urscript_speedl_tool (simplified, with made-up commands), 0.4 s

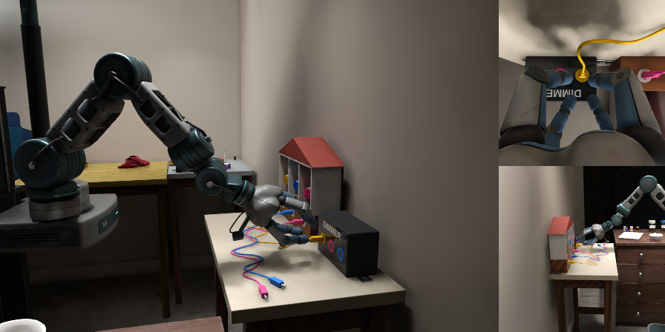R 132 293 840, 84 52 15, 23 -60 77, 41, tips 0 -33 157, 27 0 157, 0 26 157, -27 0 157. Base. Camera 371, 0 17 99, 100 0 0

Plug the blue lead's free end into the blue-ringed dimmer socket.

speedl(in_tool([-0.024, -0.058, -0.068, 0.47, -0.26, 0.35]), a=5)
rq_move(199)
set_thumb([0.000, 0.005, -0.001])
set_index([0.000, 0.000, 0.000])
set_middle([0.000, 0.000, 0.000])
set_ring([0.000, 0.000, 0.000])
set_base([-0.001, 0.000, -0.002])
